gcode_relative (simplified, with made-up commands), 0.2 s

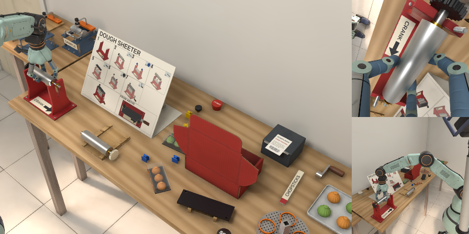R 519 328 994, -1 6 -100, 100 5 -1, 51, tips 0 -28 146, 30 21 150, -30 21 150. Base. Camera -99 -1036 2076, 52 51 -69, 70 -71 0

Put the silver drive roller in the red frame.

G91 G1 X-0.5 Y-0.2 Z-0.6 A0.0 B0.0 C0.0 S36.6
